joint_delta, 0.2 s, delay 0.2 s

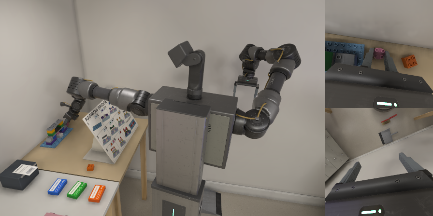R joints 130 18 -122 87 -74 38 153, 563 -205 277, 0 0 -100, 0 100 0, 110. L joints 27 97 -66 69 -46 -17 -14, 214 923 20, -6 59 -80, 99 10 0, 30. Torso joints 670. Base. Camera -829 -187 833, 84 32 -45, 36 -93 1

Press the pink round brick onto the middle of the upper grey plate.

R500501500502500499501500 L504553504548510519469470
